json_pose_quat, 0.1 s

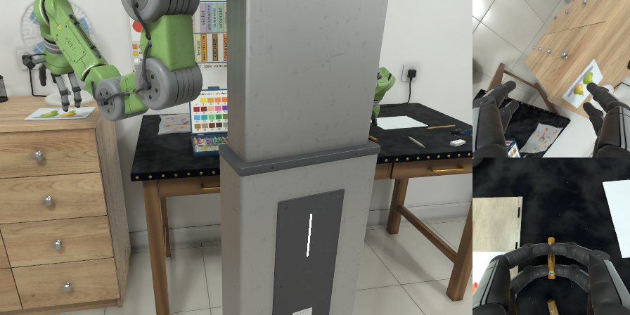R 515 -652 12, 49 -9 -87, -20 -98 -1, 0, tips 18 -8 130, 18 5 130, -18 12 131, -18 -11 131. L 541 428 244, 43 11 -90, 79 43 44, 112, tips 18 64 147, 18 -64 147, -18 -64 147, -18 64 147. Base. Camera -681 342 506, 86 -33 -39, -36 -93 0
{"right": {"position": [0.515, -0.652, 0.012], "rotation": [0.022, 0.962, -0.098, 0.255], "gripper": 0.000, "thumb": [0.018, -0.008, 0.130], "index": [0.018, 0.005, 0.130], "middle": [-0.018, 0.012, 0.131], "ring": [-0.018, -0.011, 0.131]}, "left": {"position": [0.541, 0.428, 0.244], "rotation": [0.159, 0.510, 0.829, 0.165], "gripper": 0.112, "thumb": [0.018, 0.064, 0.147], "index": [0.018, -0.064, 0.147], "middle": [-0.018, -0.064, 0.147], "ring": [-0.018, 0.064, 0.147]}, "base": [0.000, 0.000, 0.000]}

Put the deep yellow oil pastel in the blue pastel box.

{"right": {"position": [0.516, -0.643, 0.047], "rotation": [0.023, 0.961, -0.097, 0.256], "thumb": [0.018, -0.006, 0.130], "index": [0.018, 0.002, 0.129], "middle": [-0.018, 0.008, 0.129], "ring": [-0.018, -0.008, 0.129]}}
